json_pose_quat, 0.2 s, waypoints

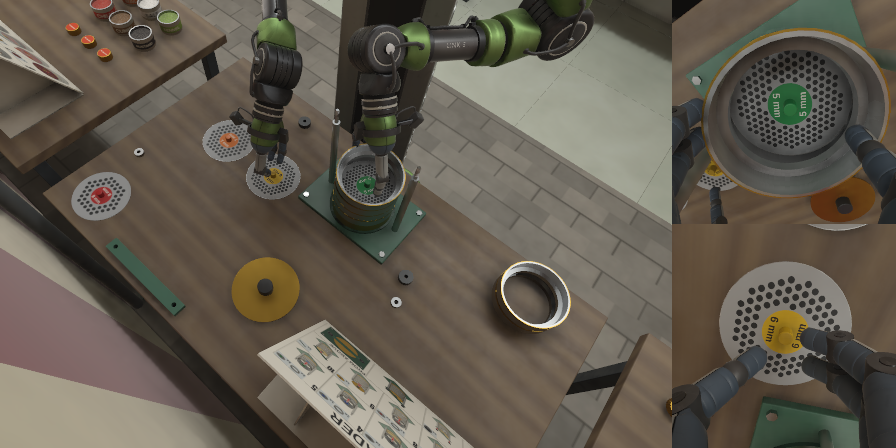R 297 -150 53, 0 0 -100, -100 1 0, 25, tips 0 -22 145, 12 20 147, -12 20 147. L 292 74 162, 0 0 -100, 82 57 0, 102, tips 0 56 148, 12 -63 147, -12 -63 147. Base. Camera 788 147 851, -45 -12 -89, -35 93 6
{"right": {"position": [0.297, -0.150, 0.053], "rotation": [0.000, -0.705, 0.710, -0.001], "gripper": 0.025, "thumb": [0.000, -0.022, 0.145], "index": [0.012, 0.020, 0.147], "middle": [-0.012, 0.020, 0.147]}, "left": {"position": [0.292, 0.074, 0.162], "rotation": [0.001, 0.464, 0.886, -0.001], "gripper": 0.102, "thumb": [0.000, 0.056, 0.148], "index": [0.012, -0.063, 0.147], "middle": [-0.012, -0.063, 0.147]}, "base": [0.000, 0.000, 0.000]}

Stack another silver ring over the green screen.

{"right": {"thumb": [0.000, -0.022, 0.146]}, "left": {"position": [0.293, 0.074, 0.163], "rotation": [0.001, 0.464, 0.886, 0.001], "gripper": 0.126, "thumb": [0.000, 0.085, 0.140], "index": [0.012, -0.087, 0.139], "middle": [-0.012, -0.087, 0.139]}}
